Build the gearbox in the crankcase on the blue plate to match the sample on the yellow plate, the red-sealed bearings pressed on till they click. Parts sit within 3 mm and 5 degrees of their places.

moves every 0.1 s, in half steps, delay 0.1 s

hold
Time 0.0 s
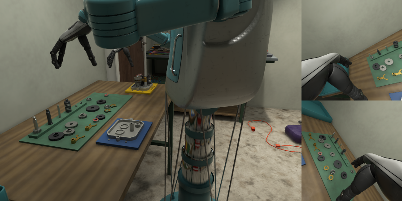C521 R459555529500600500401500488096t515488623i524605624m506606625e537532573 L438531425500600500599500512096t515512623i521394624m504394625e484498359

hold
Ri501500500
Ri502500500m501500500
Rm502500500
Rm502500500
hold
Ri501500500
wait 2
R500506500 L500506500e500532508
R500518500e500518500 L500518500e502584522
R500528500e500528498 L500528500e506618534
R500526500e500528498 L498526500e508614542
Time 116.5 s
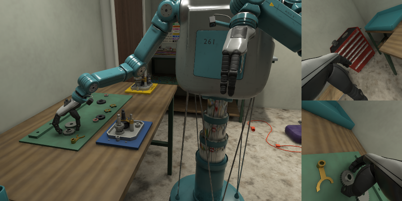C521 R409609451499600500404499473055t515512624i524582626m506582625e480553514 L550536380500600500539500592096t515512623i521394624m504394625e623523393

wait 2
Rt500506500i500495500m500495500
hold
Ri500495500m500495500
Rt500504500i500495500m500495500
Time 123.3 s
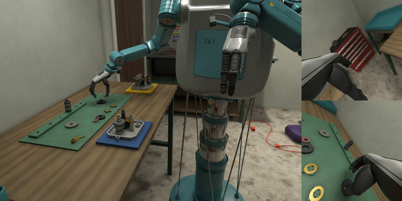C521 R425597535499600500403499475051t515514624i523580625m506580625e513531571 L550536380500600500539500592096t515512623i521394624m504394625e623523393

R490506532
R496502512
hold
hold
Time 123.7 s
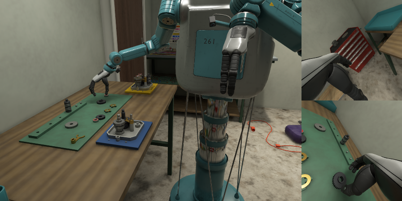C521 R423598541499600500404499473051t515514624i523580625m506580625e512531571 L550536380500600500539500592096t515512623i521394624m504394625e623523393

R502524492t500497500i500503500m500503500
R504548486500500502500t500496500i500504500m500504500
R502556488
R502546496
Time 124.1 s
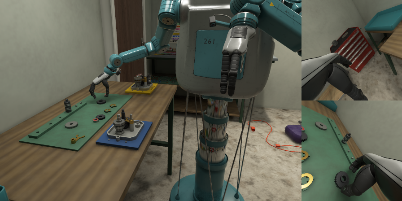C521 R424603539498600500404498473056t515512624i523582625m506582625e512534569 L550536380500600500539500592096t515512623i521394624m504394625e623523393

R500526500
R500508500
hold
hold
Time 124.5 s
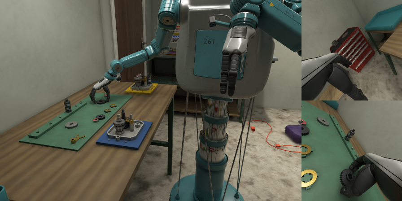C521 R424609539498600500404498473059t515510624i523583625m506584625e512537567 L550536380500600500539500592096t515512623i521394624m504394625e623523393

hold
Rt500506500i500495500m500495500
hold
Ri500495500m500495500
Rt500504500i500495500m500495500
Rt500499500i500495500m500495500
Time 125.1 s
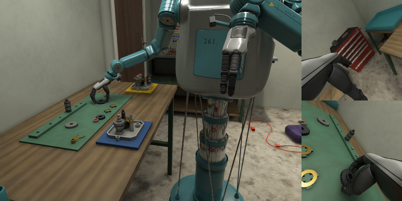C521 R424609539498600500404498473047t515515625i524577625m506577625e512537567 L550536380500600500539500592096t515512623i521394624m504394625e623523393

R500502500t500501500i500499500m500499500
Rt500506499i500499500m500499499
Rt501512499i500498500m500498499
R500490500i500497500m500497499
R500470500t501512498i500495499m500495499
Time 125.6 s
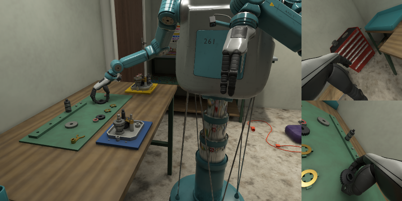C521 R424609539498600500404498473046t515516624i524577625m506577625e512537567 L550536380500600500539500592096t515512623i521394624m504394625e623523393

R506456484i499493499m500493499
R516452458500502500500
R526458428t500511499
R534464408500504500500
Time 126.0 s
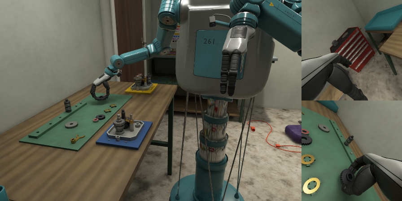C521 R427600531498600500403498474045t515516624i524577625m507576625e515537567 L550536380500600500539500592096t515512623i521394624m504394625e623523393

R538470398500506500500
R540472396
R540472394500504500500
R542470394500504498500
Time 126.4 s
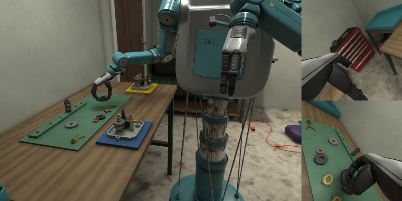C521 R435594510498600500403498478045t515516625i524576625m507576625e519547558 L550536380500600500539500592096t515512623i521394624m504394625e623523393

R540470394500506498500
R540472396500504500500
R540472394500504500500e478538440
R542472394500504500500e472534436
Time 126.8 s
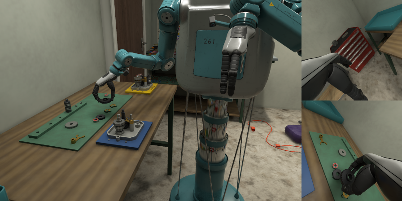C521 R443589491498600500402498481045t515516625i524576625m507576625e517554549 L550536380500600500539500592096t515512623i521394624m504394625e623523393

R546472398500504500500e468528438
R554478404498504498500e478526436
R566484416498504498500e494524438
R576492428500504500500e496516454
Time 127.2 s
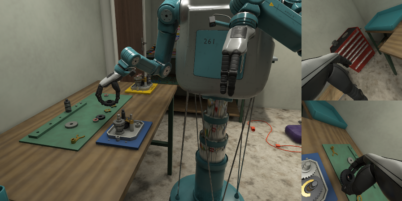C521 R455584468498600500401498485045t515516625i524576625m507576625e512561533 L550536380500600500539500592096t515512623i521394624m504394625e623523393

R574498444500504500500e502510468
R562504462e504506480
R542506476e502502490
R520504490e498500498
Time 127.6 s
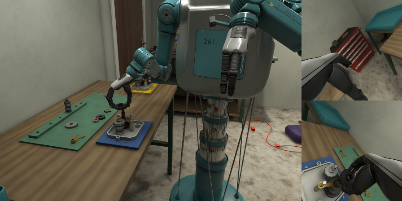C521 R468584459498600500401498487045t515516625i524576625m507576625e513563528 L550536380500600500539500592096t515512623i521394624m504394625e623523393

hold
hold
hold
R500502500
R498504500
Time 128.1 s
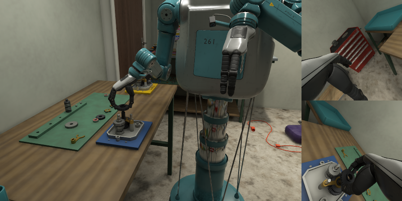C521 R468584459498600500401498487045t515516625i524576625m507576625e513563528 L550536380500600500539500592096t515512623i521394624m504394625e623523393

R500510500
R500516500t502512498i500495499m500495499
R500520500
R500520500
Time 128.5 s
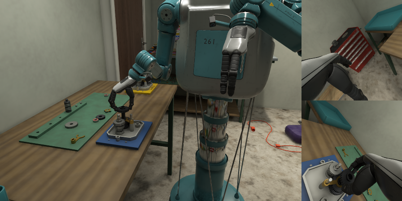C521 R468587459498600500401498487045t516516624i524577625m507577625e513563529 L550536380500600500539500592096t515512623i521394624m504394625e623523393

R500524500
R500528500
R500530500
R500530500e490496512
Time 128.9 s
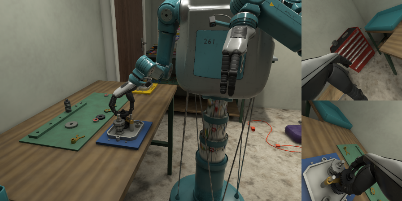C521 R468593459498600500401498486045t516516624i524577625m507577625e515562531 L550536380500600500539500592096t515512623i521394624m504394625e623523393

R500520500e486494510
Re490496504
hold
hold
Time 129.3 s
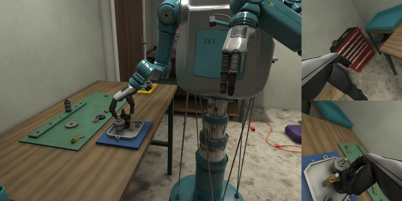C521 R468596459498600500401498487045t516516624i524577625m507577625e513562532 L550536380500600500539500592096t515512623i521394624m504394625e623523393

Rt500506500i499497500m500497500
Rt500499500i500499500m500499500
Ri500501500m500501500
R500496500500498500500t500499500i500502500m500502500
R500476500t500499500i500503500m500503500
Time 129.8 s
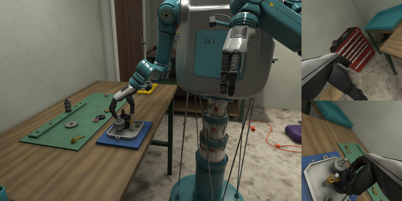C521 R468596459498600500401498486048t516514624i524578625m507577626e513562532 L550536380500600500539500592096t515512623i521394624m504394625e623523393

R498452500500500500500t500498500i500503500m500503500
R484442502500504500500t500497500m500503500
R466448506500506500500t500498500i500502500
R434472504500514500500t499499500
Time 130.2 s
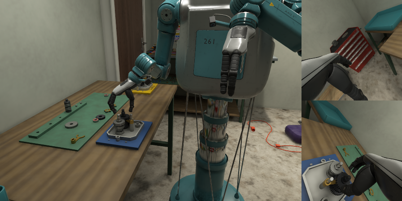C521 R466586459498600500401498487054t516512625i524581625m507581626e510562529 L550536380500600500539500592096t515512623i521394624m504394625e623523393

R408498494500520500500e452500458
R400520472500522500500
R404530452500522500500
R410536440500524500500
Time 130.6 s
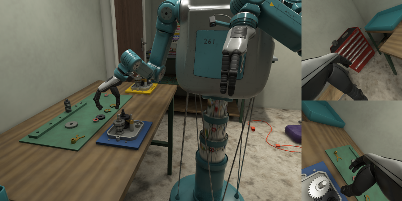C521 R448587456499600500400499501055t515511625i524582625m507582626e500562517 L550536380500600500539500592096t515512623i521394624m504394625e623523393

R414536438500524502500
R416536438500522502500
R422534442500520502500
R436526452500516502500
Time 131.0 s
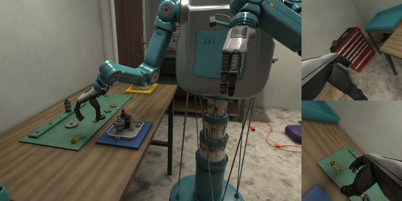C521 R430594443499600501402499517055t515511625i524582625m507582626e492559498 L550536380500600500539500592096t515512623i521394624m504394625e623523393

R454520464500512502500
R474510480
R492504494498502502500
hold
